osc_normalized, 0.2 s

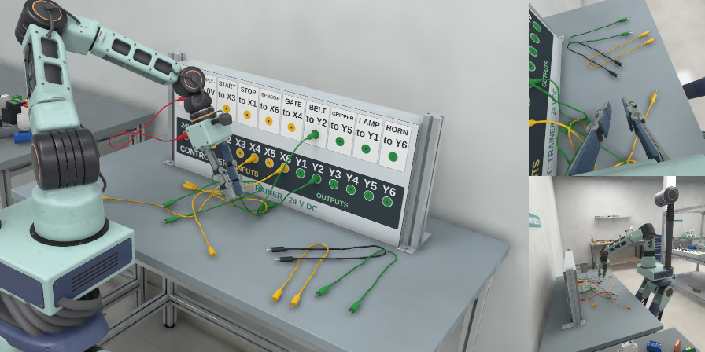R 459 -97 129, 0 -50 -86, -100 0 0, 27. Base. Camera -715 -863 796, 79 46 -41, 52 -85 6

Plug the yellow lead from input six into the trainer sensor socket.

[-0.101, 0.000, -0.039, -0.006, 0.003, -0.237, 0.60, 0.000, 0.000, 0.000]
